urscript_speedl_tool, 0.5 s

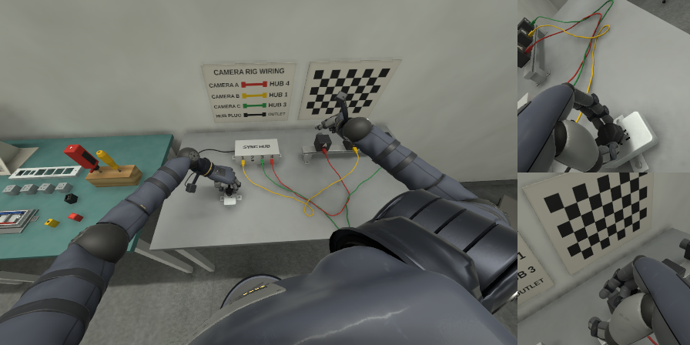R 252 441 572, -50 68 54, 74 0 68, 15, tips 15 25 124, 15 69 126, 6 43 74, -10 40 66, -22 39 60. L -127 625 375, 1 100 2, -100 1 -4, 23, tips 16 -29 124, 24 -66 125, 6 -67 125, -10 -43 56, -22 -42 51. Base. Head -27 53. Camera 694, 0 80 60, 100 0 0

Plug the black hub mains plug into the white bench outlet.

speedl(in_tool([0.000, 0.000, 0.000, 0.00, 0.00, 0.00]), a=5) # right
rq_move(213) # right
set_thumb([0.000, 0.000, 0.000]) # right
set_index([0.000, 0.000, 0.000]) # right
set_middle([0.000, 0.000, 0.000]) # right
set_ring([0.000, 0.000, 0.000]) # right
set_little([0.000, 0.000, 0.000]) # right
speedl(in_tool([0.000, 0.001, 0.013, 0.00, 0.00, 0.00]), a=5) # left
rq_move(234) # left
set_thumb([0.000, 0.000, 0.000]) # left
set_index([0.000, 0.000, 0.000]) # left
set_middle([0.000, 0.000, 0.000]) # left
set_ring([0.000, 0.000, 0.000]) # left
set_little([0.000, 0.000, 0.000]) # left
set_base([0.000, 0.000, 0.000])
set_head([0.00, 0.00])
